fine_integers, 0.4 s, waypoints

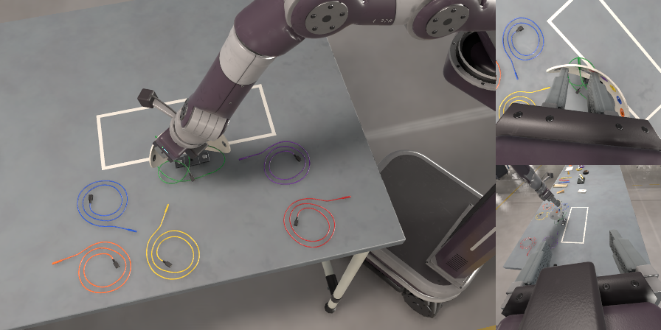R 337 5 369, 40 86 -31, 91 -40 8, 94. L 445 577 134, 49 5 -87, 4 -100 -4, 32. Camera -19 843 1001, 32 -34 -88, -74 -67 -1
33721,499,36890,-17670,-12265,-13551,9400,44481,57661,13367,-29941,-502,-7836,3162

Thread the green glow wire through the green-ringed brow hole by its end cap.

33713,441,36879,-17656,-12259,-13566,9400,44446,57604,13925,-29932,-491,-7391,3168
